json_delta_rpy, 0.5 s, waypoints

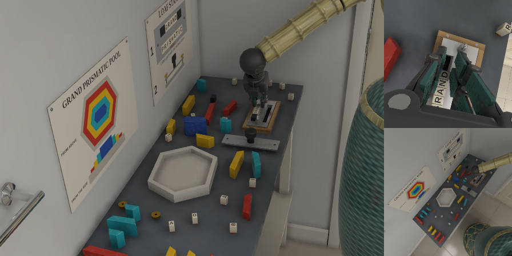R 706 -295 903, 21 -45 -87, -91 -43 0, 17. Base. Camera -259 1017 1791, 60 -60 -52, -73 -68 -5

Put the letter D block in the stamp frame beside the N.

{"arm": {"position": {"x": 0.3, "y": 0.3, "z": -0.4}, "grip": 0.29}}
